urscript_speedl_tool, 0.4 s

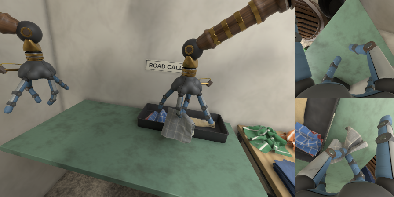R 179 303 612, 0 100 1, -55 1 -84, 2, tips 0 -5 178, 126 0 173, -3 16 178, -116 0 177. L -456 278 619, 0 100 0, -97 0 22, 40, tips 0 30 179, 146 0 158, 0 -29 179, -146 0 157. Base. Camera 485, 2 36 93, 100 -6 0

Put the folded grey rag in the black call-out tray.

speedl(in_tool([0.095, -0.064, 0.022, -0.01, 0.00, -0.48]), a=5) # right
rq_move(255) # right
set_thumb([0.000, 0.000, 0.000]) # right
set_index([0.000, 0.000, 0.000]) # right
set_middle([0.000, 0.000, 0.000]) # right
set_ring([0.000, 0.000, 0.000]) # right
speedl(in_tool([0.000, -0.001, 0.000, 0.00, 0.00, 0.00]), a=5) # left
rq_move(203) # left
set_thumb([0.000, 0.000, 0.000]) # left
set_index([0.000, 0.000, 0.000]) # left
set_middle([0.000, 0.000, 0.000]) # left
set_ring([0.000, 0.000, 0.000]) # left
set_base([0.000, 0.000, 0.000])
